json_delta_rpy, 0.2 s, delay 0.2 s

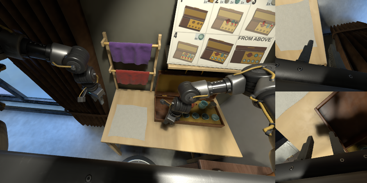R 416 -164 116, 6 11 -99, 90 -43 1, 40. L 446 265 240, -1 1 -100, 40 92 0, 40. Base. Head 5 52. Camera 126 6 758, 62 5 -78, 8 -100 0

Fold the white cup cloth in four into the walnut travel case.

{"right": {"position": {"x": -0.6, "y": 0.8, "z": -0.1}, "rotation": {"roll": 0.1, "pitch": 0.1, "yaw": 0.1}}}
